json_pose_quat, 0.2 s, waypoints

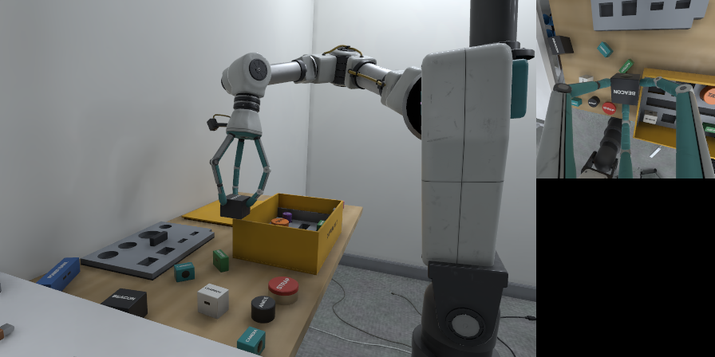R 444 -75 154, -2 22 -97, -39 -90 -20, 53, tips 0 -36 199, 30 18 199, -24 14 199. Base. Camera 79 539 343, 42 -89 -19, -90 -43 2
{"arm": {"position": [0.444, -0.075, 0.154], "rotation": [0.107, -0.975, 0.194, 0.031], "gripper": 0.053, "thumb": [0.000, -0.036, 0.199], "index": [0.030, 0.018, 0.199], "middle": [-0.024, 0.014, 0.199]}, "base": [0.000, 0.000, 0.000]}

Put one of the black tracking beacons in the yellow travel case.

{"arm": {"position": [0.430, -0.136, 0.154], "rotation": [0.103, -0.968, 0.229, 0.028], "gripper": 0.038, "thumb": [0.000, -0.028, 0.197], "index": [0.021, 0.011, 0.197], "middle": [-0.015, 0.009, 0.197]}}
